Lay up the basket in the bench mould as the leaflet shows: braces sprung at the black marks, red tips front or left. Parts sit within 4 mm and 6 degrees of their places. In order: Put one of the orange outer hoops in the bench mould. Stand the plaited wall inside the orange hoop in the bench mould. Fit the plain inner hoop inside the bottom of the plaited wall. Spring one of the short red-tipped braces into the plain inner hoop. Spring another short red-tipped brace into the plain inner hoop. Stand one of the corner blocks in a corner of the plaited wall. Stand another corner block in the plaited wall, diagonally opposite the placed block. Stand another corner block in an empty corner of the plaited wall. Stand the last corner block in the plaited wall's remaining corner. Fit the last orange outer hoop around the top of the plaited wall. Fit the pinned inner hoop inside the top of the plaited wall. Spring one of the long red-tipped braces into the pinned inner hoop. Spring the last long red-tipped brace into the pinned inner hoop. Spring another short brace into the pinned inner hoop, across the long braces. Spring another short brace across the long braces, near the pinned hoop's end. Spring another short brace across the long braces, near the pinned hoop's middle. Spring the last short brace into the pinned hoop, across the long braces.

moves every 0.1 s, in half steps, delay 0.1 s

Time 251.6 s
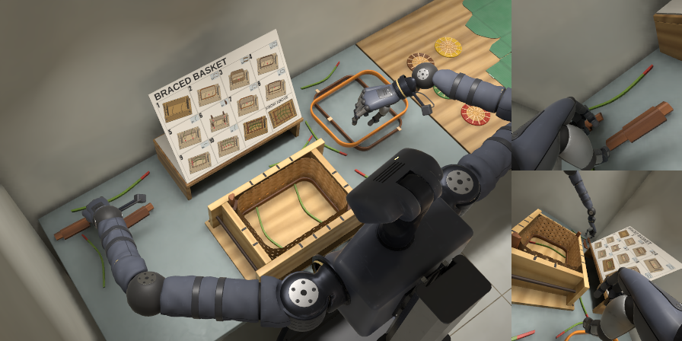C559 R575861511470595494407470481023t516520625i515572626m507543574r490540566l479539560e675810477 L390895444500600500561500421022t515479625i515428625m506457574r490460566l479461559e439813361

L500554500
L500542500
L500524500
hold
hold
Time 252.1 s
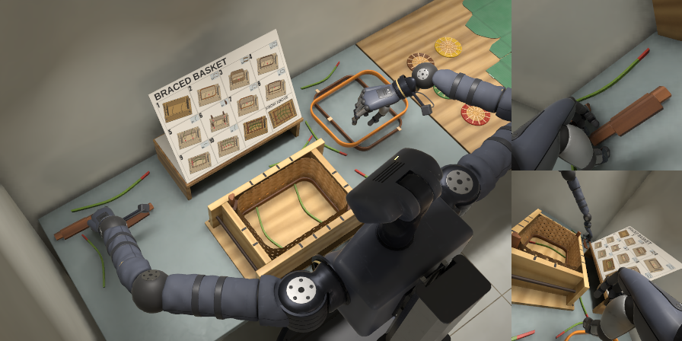C559 R575861511470595494407470481023t516520625i515572626m507543574r490540566l479539560e675810477 L390908444500600500561500421022t515479625i515428625m506457574r490460566l479461559e440821365

Lt500496500i500501501
Lt500493500i500504501
Li500505500
Lt500494500i500507500
L501502498t500495500i500508500
Lt500495500
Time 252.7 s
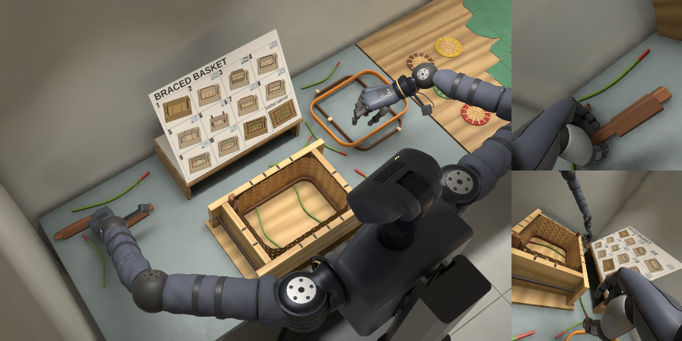C559 R575861511470595494407470481023t516520625i515572626m507543574r490540566l479539560e675810477 L390908444500600500562500421014t515473625i515431626m506457574r490460566l479461559e440821365

Lt500495499i501508499
Lt500499499i501505499
Lt500495499i501508498m500500499r500500499
Lt501490498i502512497m500500497r500500497l501500497
Lt501490497i501511497
L500494500t501490497m500500497r500500497
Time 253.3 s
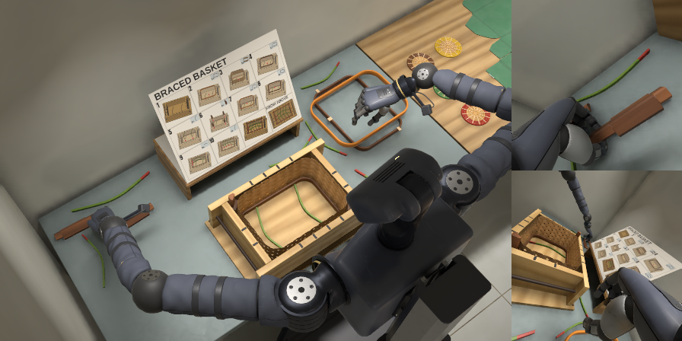C559 R575861511470595494407470481023t516520625i515572626m507543574r490540566l479539560e675810477 L390908444500600501562501421008t515469625i515437626m506457573r490460565l479461559e440820365

L500484500m500500497r500500497l501500498e498484499
L502458504m500500497l501500498
L509436508m500500497r500500497l500500498
L521420515m500500497l500500498
L530414523m500500497r500499497l500500498
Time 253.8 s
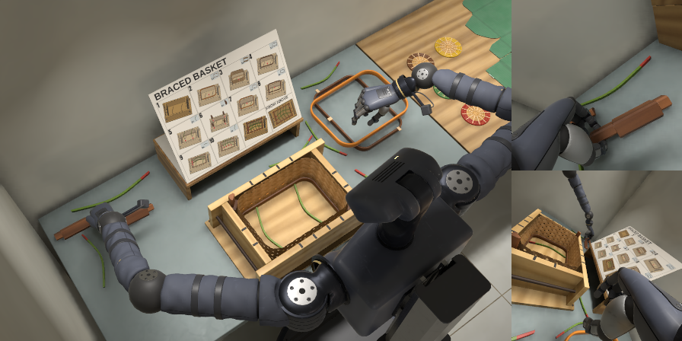C559 R575861511470595494407470481023t516520625i515572626m507543574r490540566l479539560e675810477 L391900445500600500562500421007t515469624i515437626m506456568r490460561l479461555e439815363

L545414534i501504499m500500497l500499498e499452497
L556420543498500499500m500500497r500499498e502452508
L567432551m500499498r500499498l500499499e504460516
L573442554t499506502i499495502m500500504r500500503l500500503e505468526
L569448552t499502502i499498502m500500511r500501509l500501507e507470527
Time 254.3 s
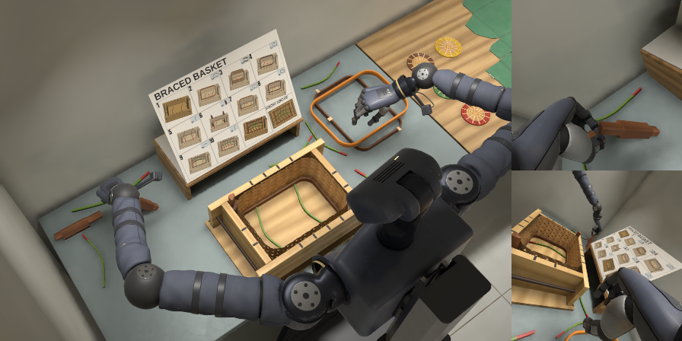C559 R575861511470595494407470481023t516520625i515572626m507543574r490540566l479539560e675810477 L403879454500600500562500421000t516460622i517447623m506456564r490459557l478460552e439803362

L561448546t499501502
L540464531t500498501i500503501m500500506
Lt500496500i501504500
Lt500495500i501505499
hold
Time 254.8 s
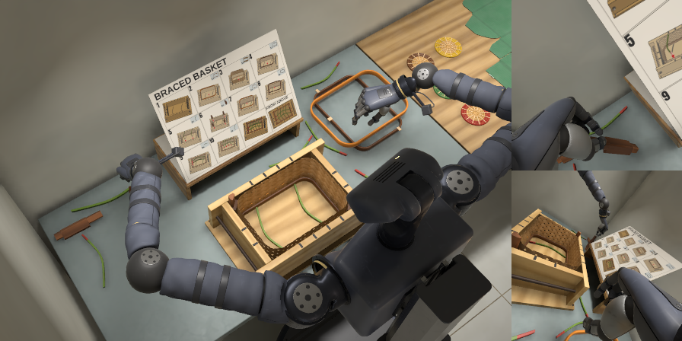C559 R575862511470595494407469481023t516520625i515572626m507543574r490540566l479539560e675811476 L416869464500600500562500421000t515462624i516446626m506457574r490460566l478461559e440798368

L500500500t500499499
Lt500496498i500506498m500500498r500500498l501500499
Lm500500497r500500497l501500498
Li501505499m500500497l501500497
Lm500500497r500500497
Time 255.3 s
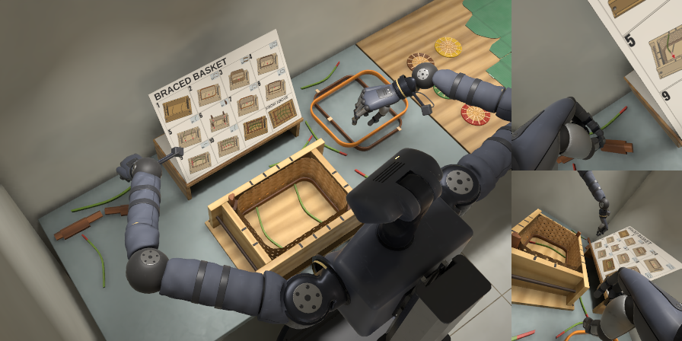C559 R575861511470595494407470481023t516520625i515572626m507543574r490540566l479539560e675811477 L416869464500600500562500421000t515460624i517449625m506457573r490460564l479461558e440798368

Lm500500497r500499498l500499498
L492494498498506503500t500498499i500503499m500500498
L479486496494514510500t500506501i499492501m500500501r500500501l500500501
L458496496490522517500t500515501i498482501m500500504r500500502
L436526494486530522500t500517500i498479501m500500505
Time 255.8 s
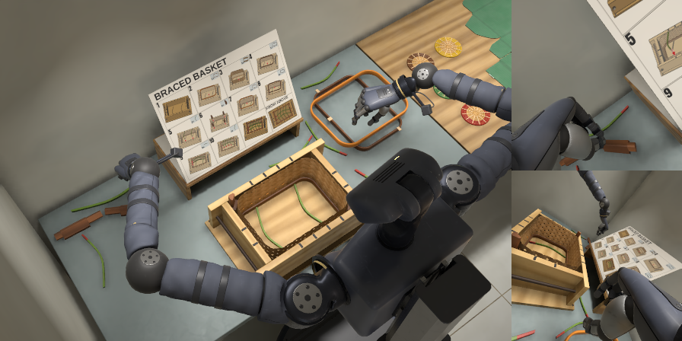C559 R575861511470595494407470481023t516520625i515572626m507543574r490540566l479539560e675811476 L413867464497600498558500418000t515462624i517449625m506457570r490459562l479460556e441798368

L424552491487534525500i498481500r500500502l500500502
L422562490489534526500i499491498r500500502
L425564489492532525500i500497499l500500502
L432564489493532526500r500500501e501544517
L447560491494530525500e503540514
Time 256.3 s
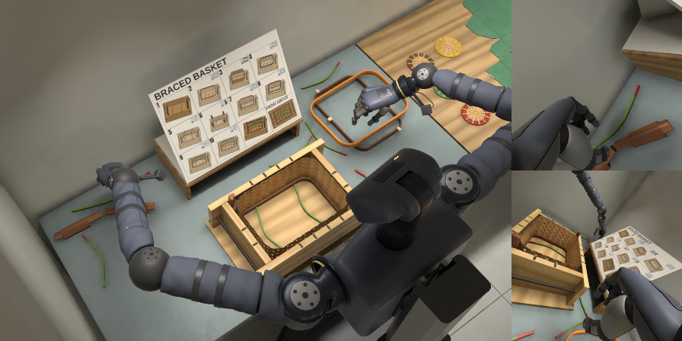C559 R575861511470595494407470481023t516520625i515572626m507543574r490540566l479539560e675811476 L394879461474596491532499405022t515479624i515427625m506457574r491460565l479460558e440806372

L466554494497524520500l500501501e503532511
L483538497499514513500e502526504
L494516499500506507500e501512498
Le500500500
hold
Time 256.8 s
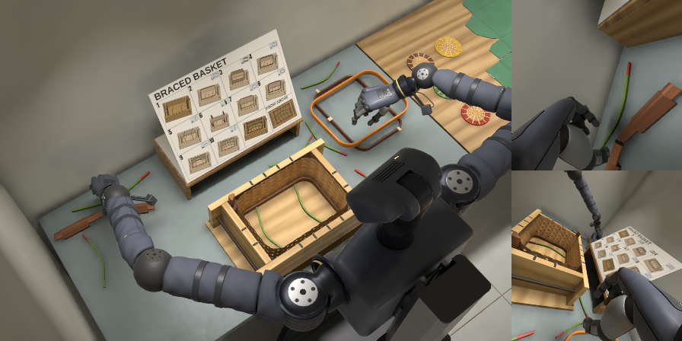C559 R575861511470595494407470481023t516520625i515572626m507543574r490540566l479539560e675810477 L385891460458591494514500401022t515479624i515427626m506457574r491460566l478461560e441814375

hold
L502528501
L503554502500502500500
L502568501
L499562502
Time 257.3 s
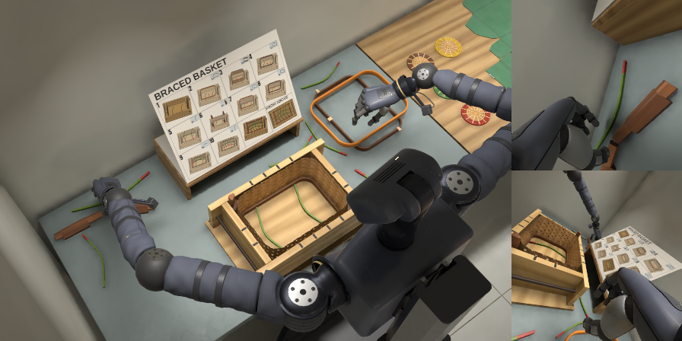C559 R575861511470595494407470481023t516520625i515572626m507543574r490540566l479539560e675811476 L385896460458591494514500401022t515479624i515427626m506457574r491460566l478461560e442817376

L502552501
L500536500500500500500
L500518500
hold
hold
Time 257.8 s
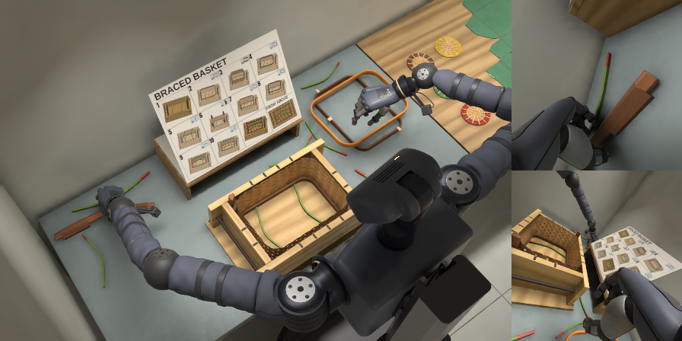C559 R575861511470595494407470481023t516520625i515572626m507543574r490540566l479539560e675811476 L385908460458591494513500401022t515479624i515427626m506457574r491460566l478461560e444825380

Lt500496500i500505500
Lt500495500i500506500
Li500506500
Lt500496500i500507499
Lt500496500i500507499
Li500506500
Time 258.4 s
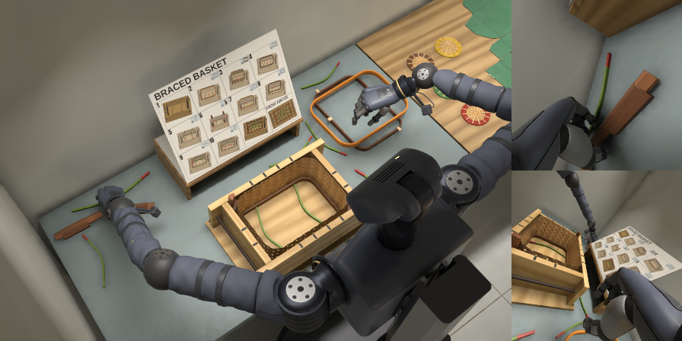C559 R575861511470595494407470481023t516520625i515572626m507543574r490540566l479539560e675811476 L385908460458591495513500401014t515474624i515433626m506457574r491460566l478461560e444825380

Lt501496500i501504500
Lt501498500i500500501
Lt501496499i501504499m500500499l500500499
Lt501492498i501508497m500500497r499500497l501500497
L500500500i501509497
L500492500m500500497r500500497l501499497
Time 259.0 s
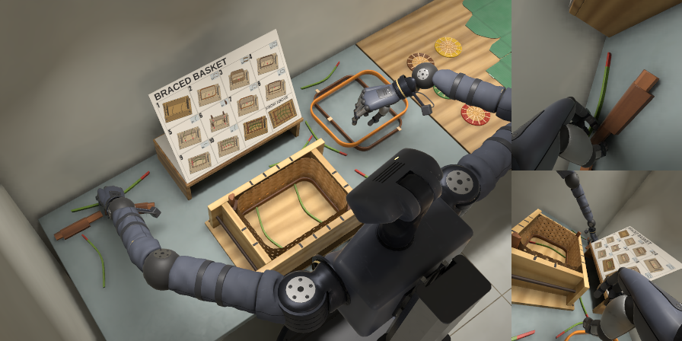C559 R575861511470595494407470481023t516520625i515572626m507543574r490540566l479539560e675811477 L385908460458591494513500401009t515471624i515438625m507456573r490460564l479461558e444825380

L500478500t500495499i501505499m500500497r500500497l501499497
L506454501i501504499m500500497e490460489
L515434502m500500497r500499498l500499498e488440481
L528418503
L542414504
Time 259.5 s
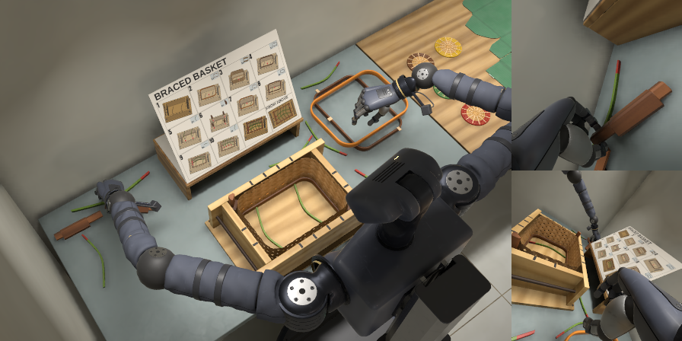C559 R575861511470595494407470481023t516520625i515572626m507543574r490540566l479539560e675811477 L387897460458591494513500401009t515471624i516438625m507456568r490459560l479460554e442817377

L559416508
L573422507
L585434510t501493499i501507499m500500499
L589442512t501493498i501507498r500499499
L584448512t501492498i501508498m500499498r500499498l500500499e502466492
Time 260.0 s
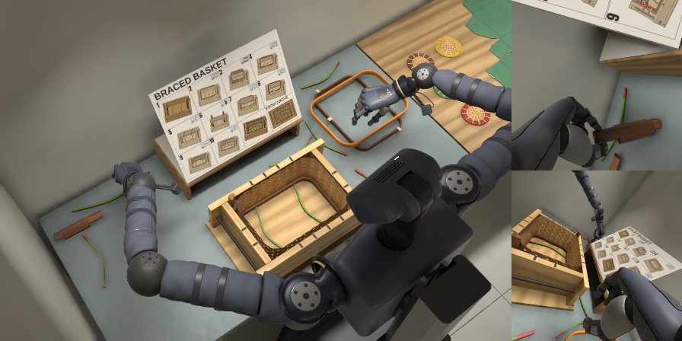C559 R575861511470595494407470481023t516520625i515572626m507543574r490540566l479539560e675811477 L406877463458591495513500401009t515471624i516438626m507456567r490459560l479460554e440804368

L572452509t501491498i501509497m500499497l500499498e504468498
L546470505r499499498
Lm500500498r499499498l500499498
L500498500t501492498i501507498
Lt500495499i500504499l501500500
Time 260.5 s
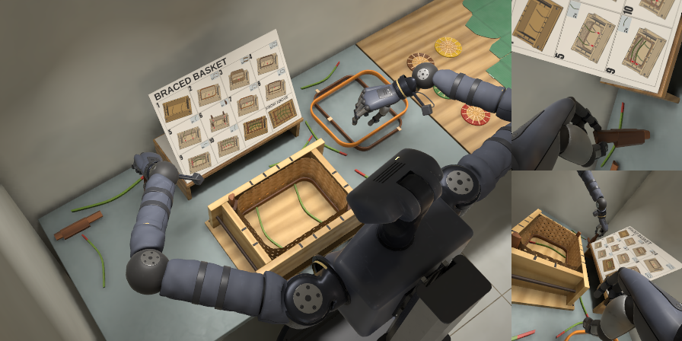C559 R575861511470595494407470481023t516520625i515572626m507543574r490540566l479539560e675811476 L418869464458591494513500401009t515471624i516438625m507455564r490457557l478458552e440798367

Lm500500502r500501502l501501502 B499500500
Lm500501503 B491500500
Lr500501503l500501502 B476500500
B461500500
B452500500
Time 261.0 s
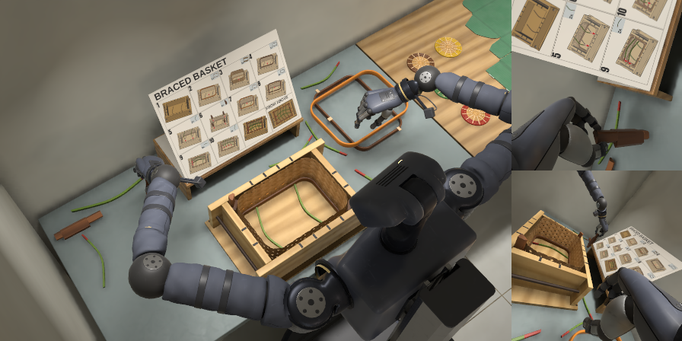C559 R578862506471595493407470481023t516520625i515573626m507543574r490540566l479539560e677811473 L421870460459591494513499401009t515471625i515438626m507456566r490458559l478460554e443798364

B449500499
Lm500500502l501500501 B452500499
B463500500
B479500500
hold
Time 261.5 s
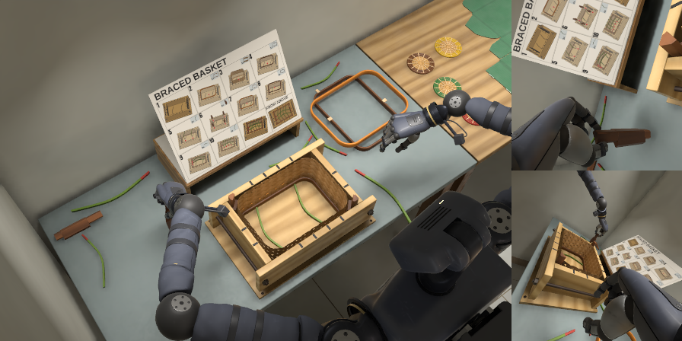C559 R593861486470595494407469481023t516520625i515572626m507543574r490540566l479539560e692811453 L436868440458591495513500401009t515471625i515438625m507457568r490458560l479460555e458798344

hold
hold
hold
hold
hold
